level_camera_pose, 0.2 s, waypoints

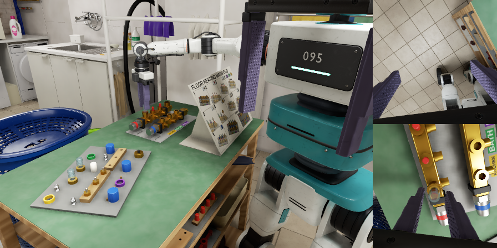R -194 420 1158, 0 100 0, 58 0 -81, 38. L 125 121 288, 0 100 0, -55 0 83, 128. Base. Camera 1328, 0 41 91, 100 -1 0
R452605539500600500558500419038 L531530322500600500445500583128 B500500500

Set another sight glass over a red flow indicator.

R450598535501600501565500424038
